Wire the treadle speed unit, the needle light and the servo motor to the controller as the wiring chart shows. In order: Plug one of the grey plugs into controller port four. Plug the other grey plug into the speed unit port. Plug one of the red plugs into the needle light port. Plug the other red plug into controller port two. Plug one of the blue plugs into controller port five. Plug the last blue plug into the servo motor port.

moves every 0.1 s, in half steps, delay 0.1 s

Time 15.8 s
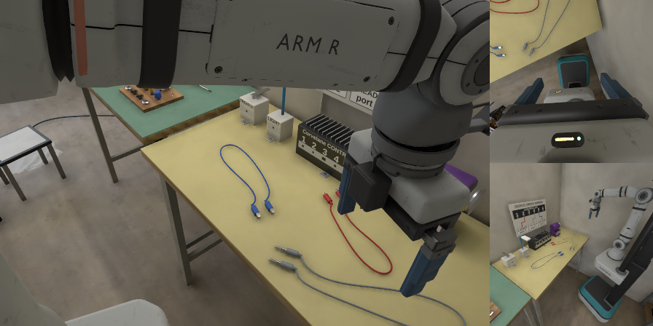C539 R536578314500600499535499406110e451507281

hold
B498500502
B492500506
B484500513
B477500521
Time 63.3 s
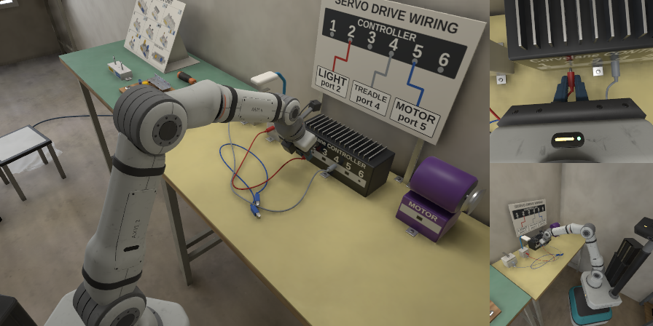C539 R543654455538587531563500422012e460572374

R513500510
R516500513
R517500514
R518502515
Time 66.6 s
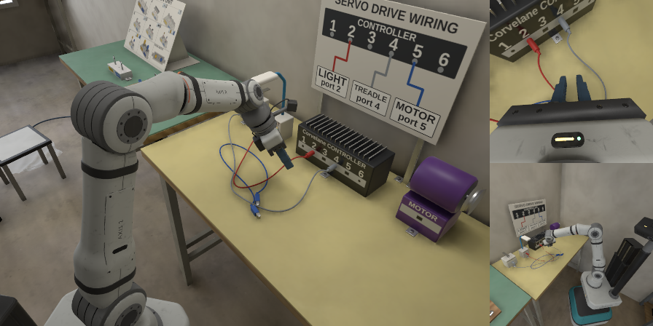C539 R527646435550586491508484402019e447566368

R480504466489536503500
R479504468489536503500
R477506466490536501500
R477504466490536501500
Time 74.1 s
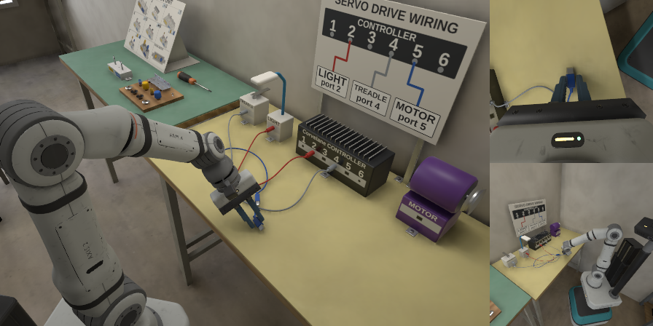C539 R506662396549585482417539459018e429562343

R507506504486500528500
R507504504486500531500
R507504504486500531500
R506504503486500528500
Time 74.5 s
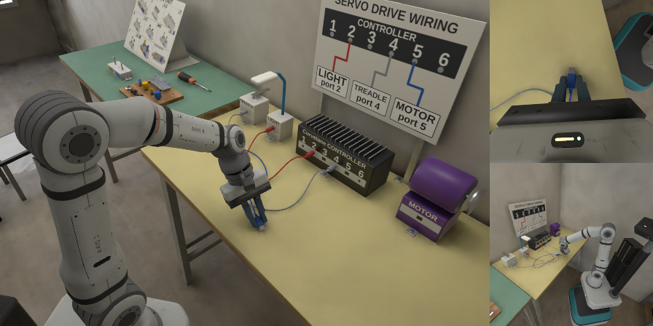C539 R507663397530591473412516456018e436562351

R506504503487500524500
R504502501492500514500
R500500500
hold
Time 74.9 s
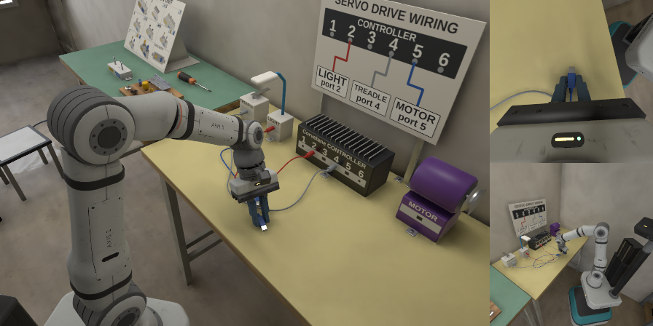C539 R508663397517592466410500456018e443564358

R500500500500500500491
R501500499500500500491
R501500499500500500491
R500498500500500500484
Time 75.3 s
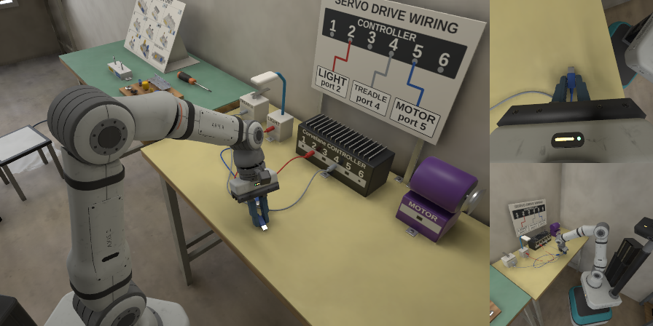C539 R508663397517592466410500456015e443564358

R500500500
hold
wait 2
R501482496500496500500
R507462490500492500500
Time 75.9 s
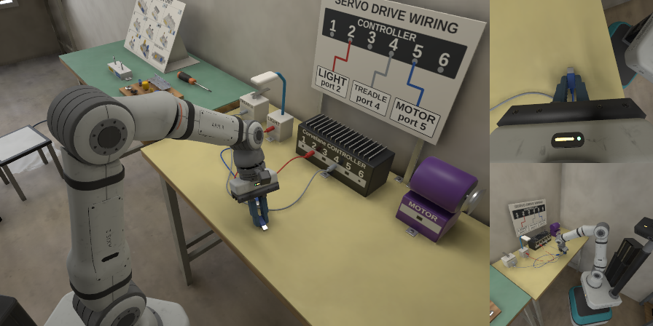C539 R508663397517592466410500456014e443564358

R511436483500486500500
R515420482499480499500
R524428490499472499500
R533448501497466497500
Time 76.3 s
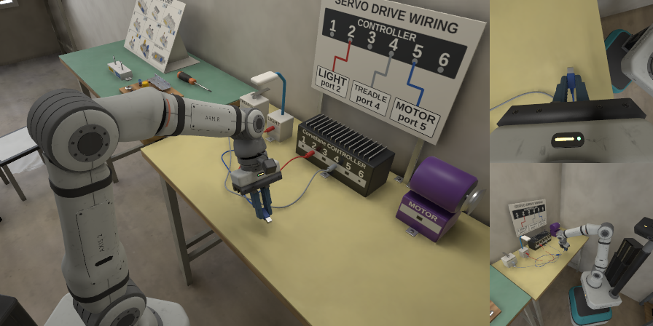C539 R510653395519592467414500449014e438562352

R538470515496464496500
R538484521496464496500
R540496525496464496500
R540500528497464494500
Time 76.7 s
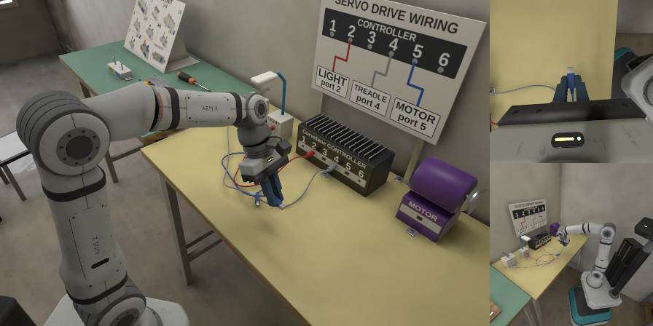C539 R518643396530591472432500427014e437562351

R538500530497464494500
R540500528497462494500
R540502528497462494500
R538500527499464493500
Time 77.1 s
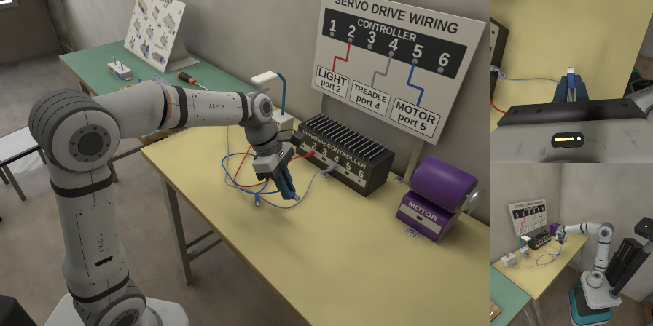C539 R526643403540589479455499411014e439563353

R540500528499464493500
R540500528499464493500
R537502528500464494500
R537500528501464493500
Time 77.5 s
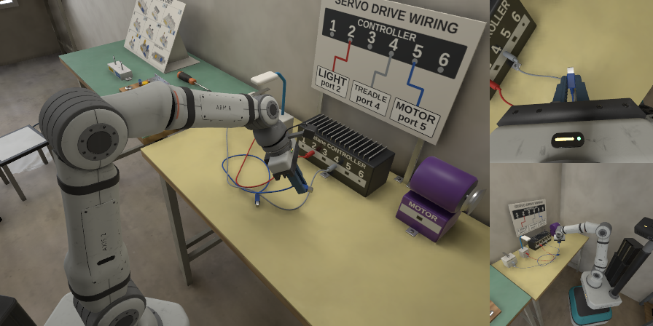C539 R535644409548587490480499402014e442563355

R538498527501462493500
R538498527501462493500
R537500528501464493500
R537502528501464493500
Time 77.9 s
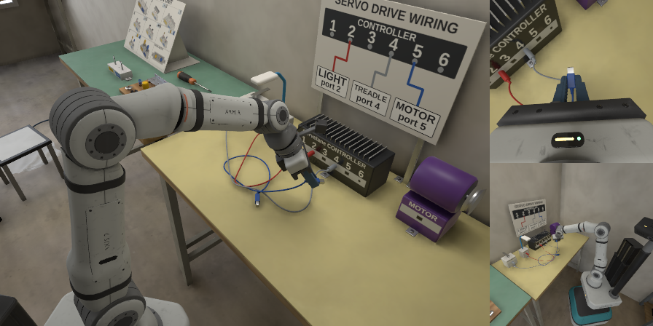C539 R542644414552585502505500400014e445564356

R537502528501464493500
R538504527501464493500
R537510528501464496500
R535516527501464496500
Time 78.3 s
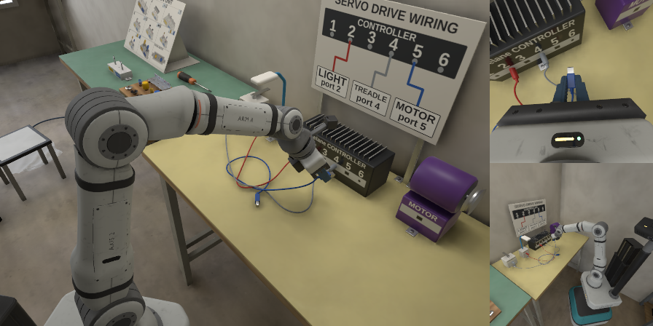C539 R551645421553582519535500406014e449565358

R534530525503466494500
R531544523501470496500
R523546517500476497500
R513536510500484500500
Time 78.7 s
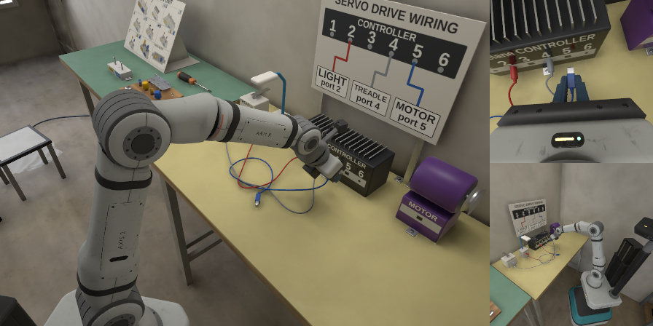C539 R558651427548581533557500418014e458568361

R504520504500492500500
hold
R500500500
hold
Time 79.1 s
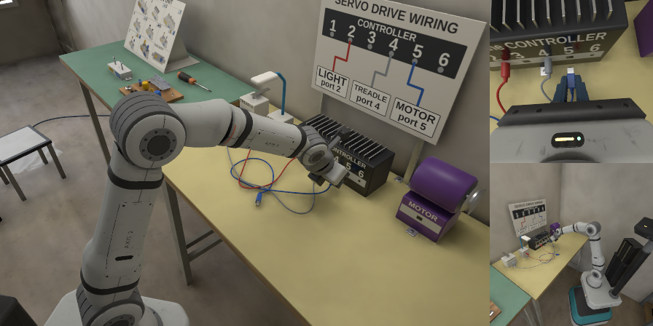C539 R560656428546581537563500422014e461569362

hold
hold
hold
hold
R509496506500498500500
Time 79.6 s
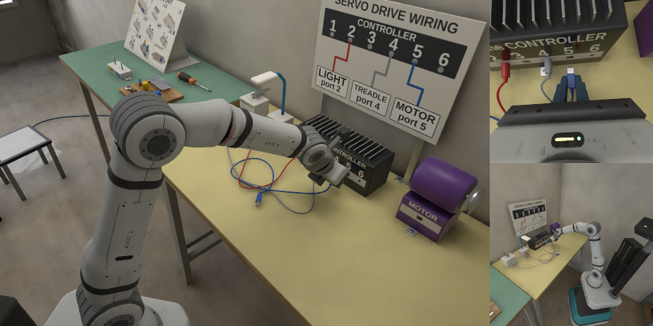C539 R560656428546581537563500422014e461569362

R517492514
R518494513
R513496510
R511498508
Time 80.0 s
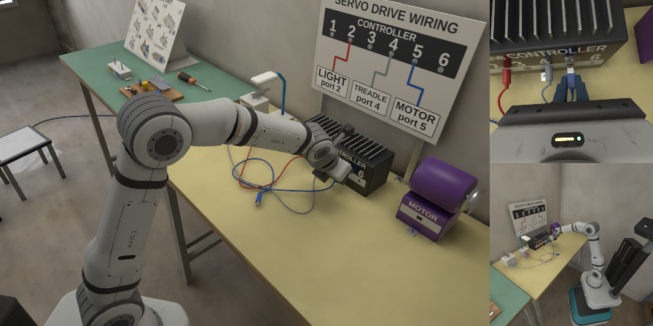C539 R563655431545581537564500423014e464570364

R511500511
R516500513
R518500515
R518500515
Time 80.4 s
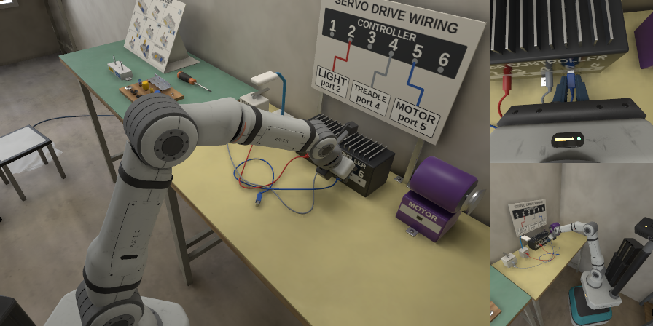C539 R565655433545581537564500423014e466571365

R520502517
R514500511503500497500
hold
hold
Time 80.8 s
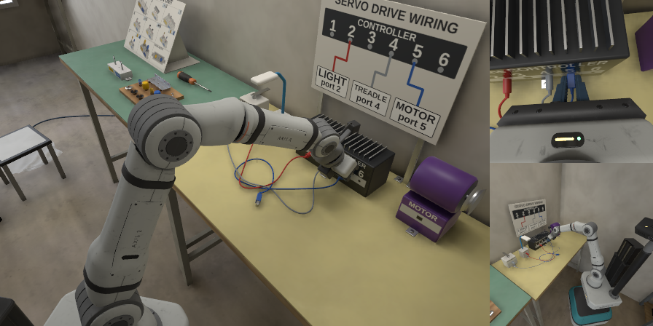C539 R566655433544582537564500423014e467572366

R506500506
R500502500
R499500499
hold
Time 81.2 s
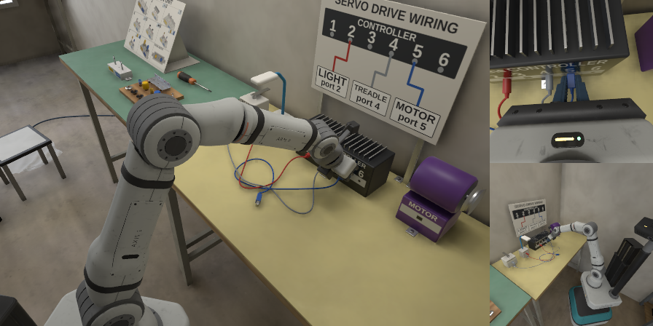C539 R566655433546581538564500423014e467572366

hold
R499500499500500500513
hold
hold
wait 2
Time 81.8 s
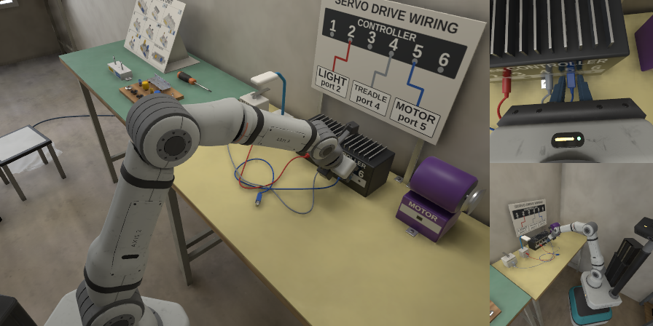C539 R566655433546580538564500423026e466572366

hold
R493492496
R483478486
R467466476499504501500
R452458466496514504500
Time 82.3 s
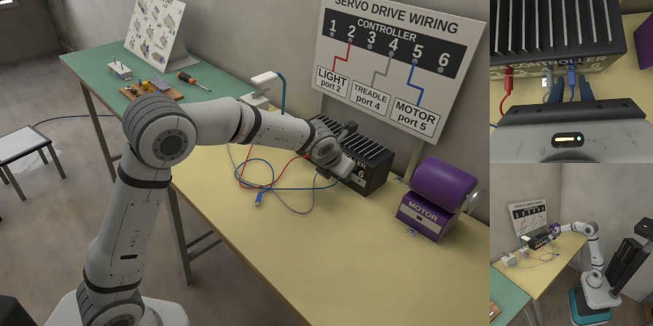C539 R564653432546580538564500423027e464571364

R448464470494524509500
R452480478492530511500
R463496483490536513491
R467502487492538511500
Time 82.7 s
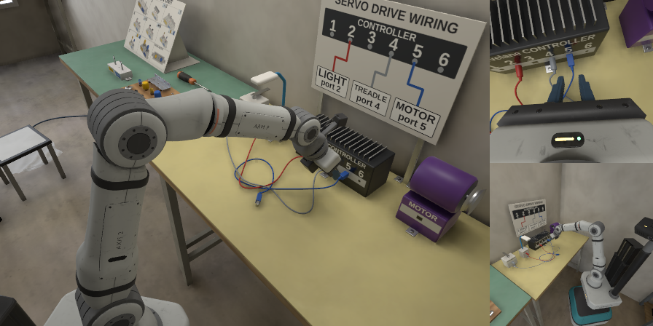C539 R554646426547584527551500414027e454566360

R467504487493536513500
R466504489494536514500
R466504489494536514500
R469504489494538514500
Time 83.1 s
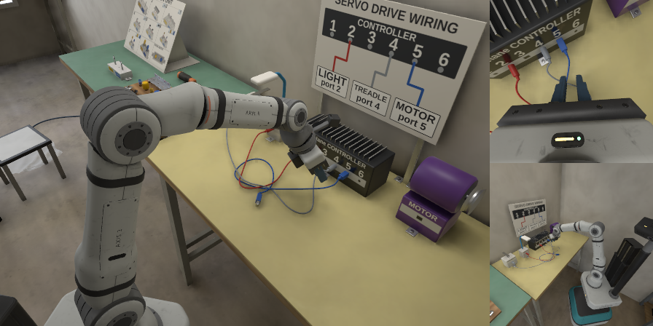C539 R547647423544589510525498403018e452566361

R469504489496538516500
R467504487497536514500
R467502490497536511500
R467504490497538511500
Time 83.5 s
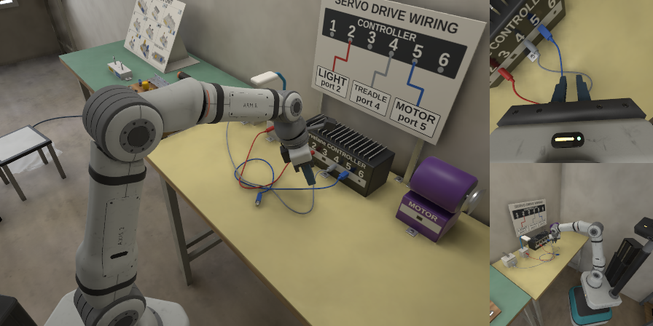C539 R540647420535593496498496400018e452567363

R470504490496538510500
R470502490496538510500
R470502493496538507500
R470504493496538507500
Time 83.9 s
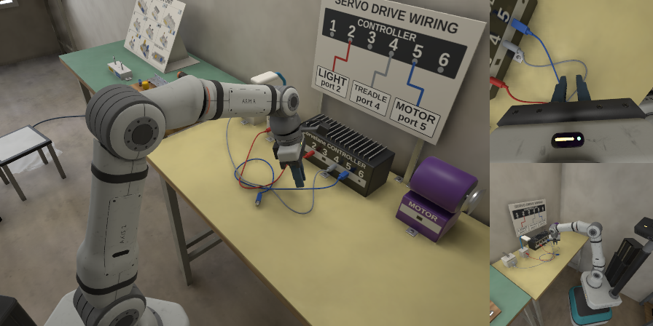C539 R533648418526595484470492405018e453567365

R470504493494538506500
R472502494494540506500
R475502497492540506500
R475502497490538504500
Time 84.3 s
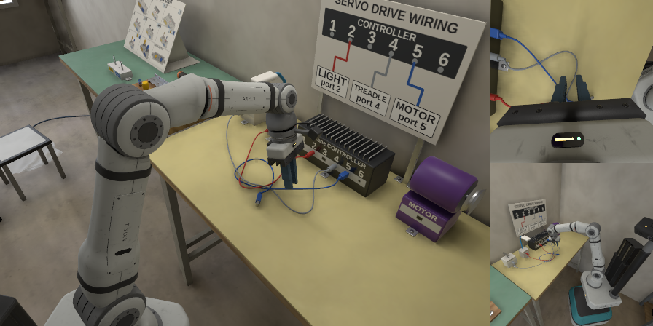C539 R527648416516595475444488418018e454568368

R476504499490536504500
R476502499489536506500
R477502500486538506500
R479502501484536504500
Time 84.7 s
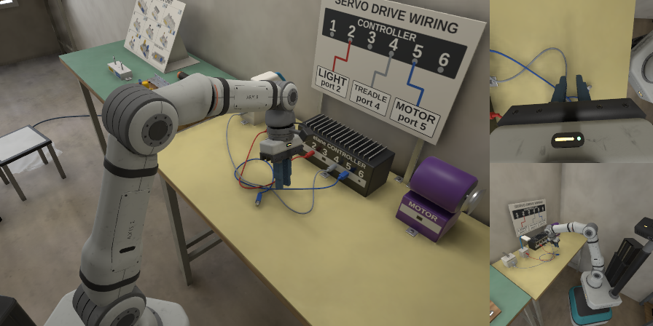C539 R522649416504593464424480438018e457570372

R479502501486536506500
R479502501484536507500
R479502501486536509500
R480504503486536509500
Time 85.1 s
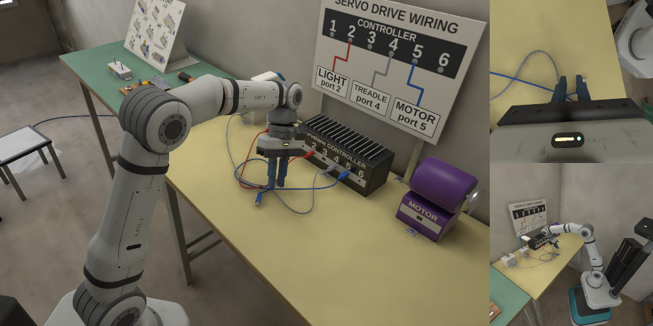C539 R517649416490589455411471464018e462574377

R480504503486536511500
R479504504487536513500
R480506503489536511500
R483508503489536511500
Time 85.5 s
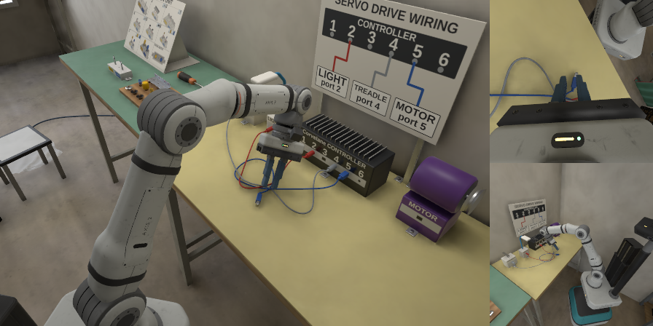C539 R512650417470582451408462492018e467578381

R486516503493534510500
R490524501497528506500
R494520500500520503500
hold
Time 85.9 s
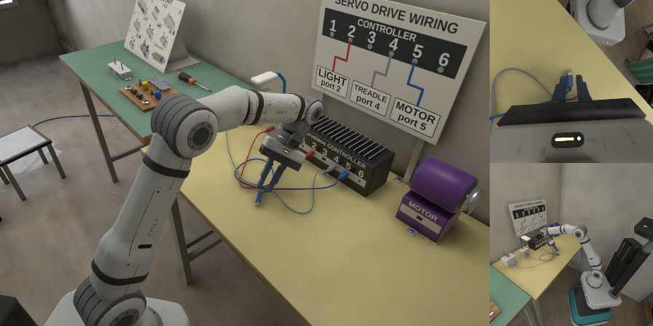C539 R509653418454577456411457516018e472581383

R500502500
hold
hold
R497500500500498489500
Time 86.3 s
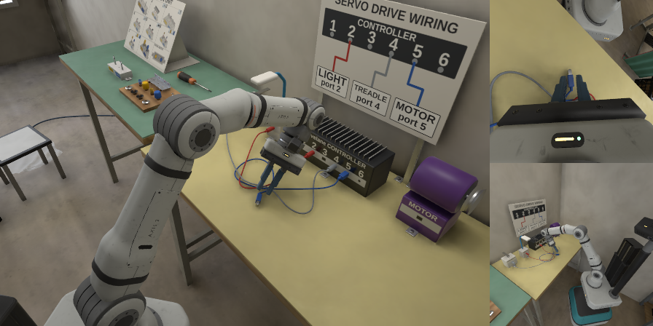C539 R509655418452577458412456520018e473581382

R497502500497496477500
R494500500497494469500
R494502500497492466500
R492500500498492465500
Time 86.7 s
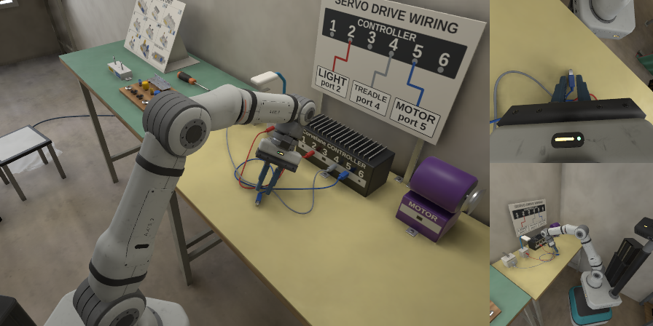C539 R509655418464582456407469518018e467578381

R494502500500492463500
R494502500501492465500
R493502499501492465500
R494502500501490465500
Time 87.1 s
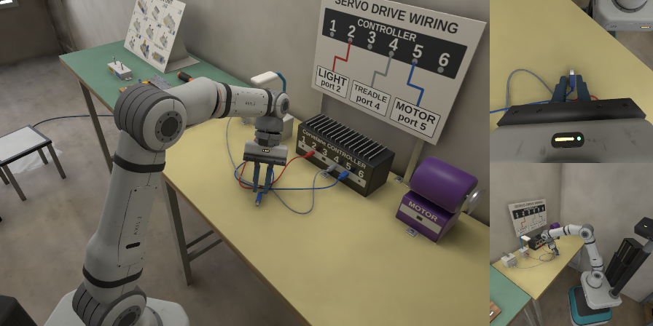C539 R507656418490588454401495512018e458572377

R493504501501490465500
R493506501504490465500
R494508500504490467500
R496514499503494475500
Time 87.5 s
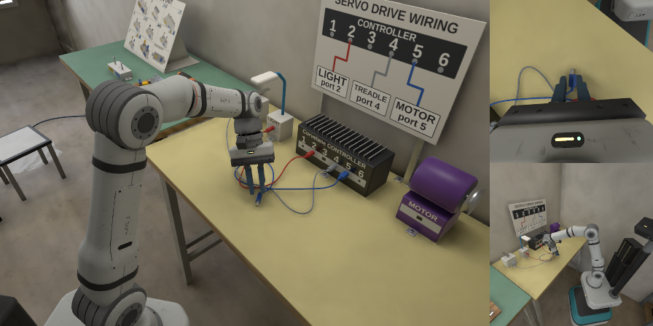C539 R506657418517588456402522505018e449568373

R497520500501496484500
R497518500500498492500
R499514499
R503508500
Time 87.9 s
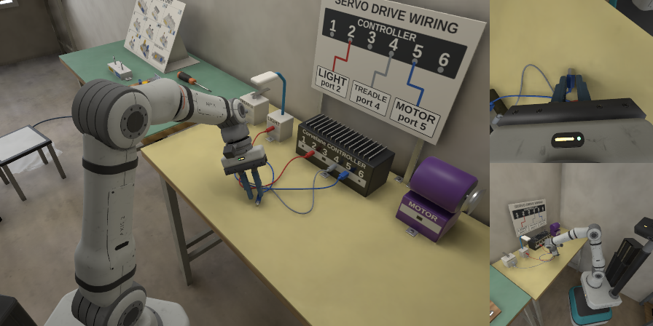C539 R505660418531585458406535502018e446567371

R506506497
R508508497
R508508497
R508510497500504506500
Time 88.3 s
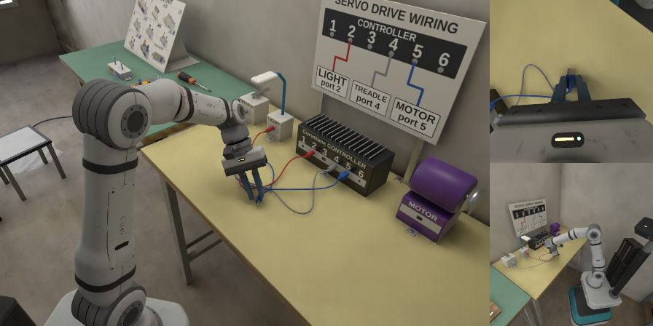C539 R506661418532585458407536502019e446567372

R507510499500506511500
R507510499501508518500
R507506499501508524500
R508504500503504528500
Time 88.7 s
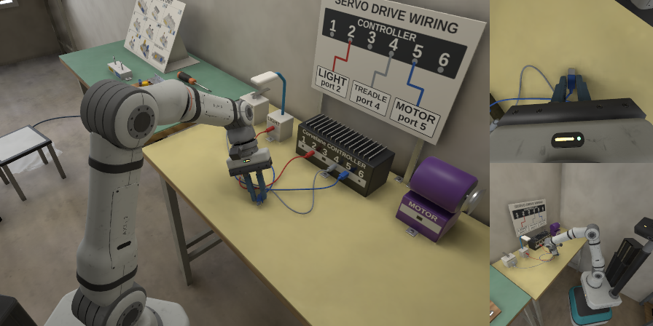C539 R508662418524587457405529506018e449569373

R508504500503502531500
R507504499503500531500
R504502499502500527500
R503502500501500516500
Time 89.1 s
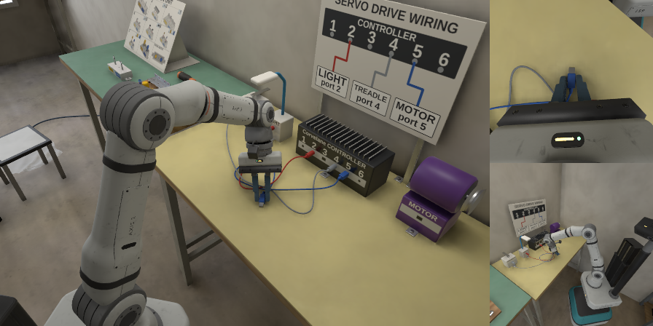C539 R509663417503591459401507508018e455571375

hold
hold
R499500499500500500491
R499500499500500500491
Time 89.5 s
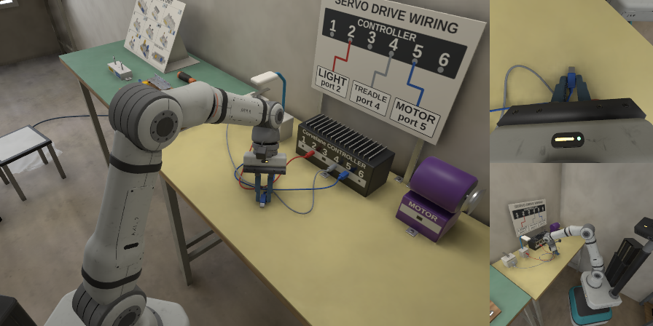C539 R510663417497591459400500508018e457572376

R500498500500500500491
R501498501500500500493
R500500500500500500493
R500500500500500500493
